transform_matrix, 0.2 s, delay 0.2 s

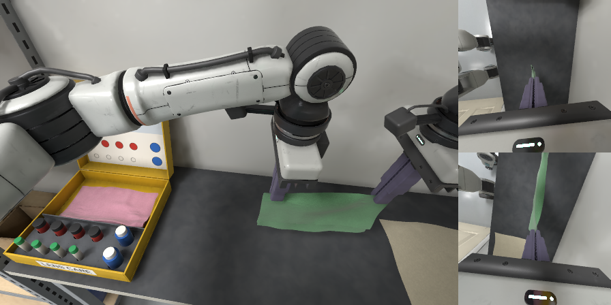R 433 -273 211, 14 0 -99, 99 2 14, 2. L 430 -75 211, 14 0 -99, 99 2 14, 2. Base. Head 3 41. Camera 154 4 552, 75 4 -66, 5 -100 0
right matrix: -0.019 0.990 0.136 0.433 1.000 0.018 0.005 -0.273 0.002 0.136 -0.991 0.211; gripper: 0.002
left matrix: -0.018 0.991 0.136 0.430 1.000 0.018 0.004 -0.075 0.001 0.136 -0.991 0.211; gripper: 0.002
base: 0.000 0.000 0.000
head: 0.051 0.720

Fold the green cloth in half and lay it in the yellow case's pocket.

right matrix: -0.019 0.990 0.138 0.433 1.000 0.019 0.004 -0.272 0.001 0.138 -0.990 0.211; gripper: 0.000
left matrix: -0.019 0.991 0.136 0.430 1.000 0.018 0.003 -0.073 0.001 0.136 -0.991 0.211; gripper: 0.001
base: 0.000 0.000 0.217
head: 0.050 0.720
